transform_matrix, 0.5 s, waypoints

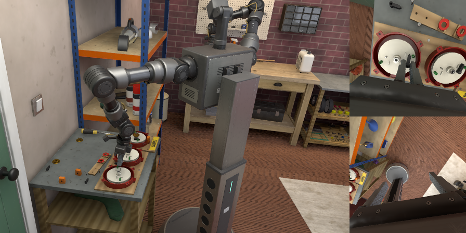R 411 -343 452, 0 0 -100, 0 -100 0, 110. L 151 513 90, 10 10 -99, 70 -72 0, 12. Base. Camera -910 1109 949, 67 -60 -44, -63 -77 7
right matrix: 1.000 -0.001 0.000 0.411 -0.001 -1.000 0.000 -0.343 0.000 0.000 -1.000 0.452; gripper: 0.110
left matrix: 0.709 0.698 0.102 0.151 0.691 -0.716 0.095 0.513 0.140 0.003 -0.990 0.090; gripper: 0.012
base: 0.000 0.000 0.000

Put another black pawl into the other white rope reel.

right matrix: 1.000 0.000 0.000 0.411 0.000 -1.000 0.001 -0.343 0.000 -0.001 -1.000 0.452
left matrix: 0.727 0.679 0.103 0.150 0.673 -0.734 0.093 0.512 0.139 0.002 -0.990 0.073; gripper: 0.009
base: 0.000 0.000 0.001
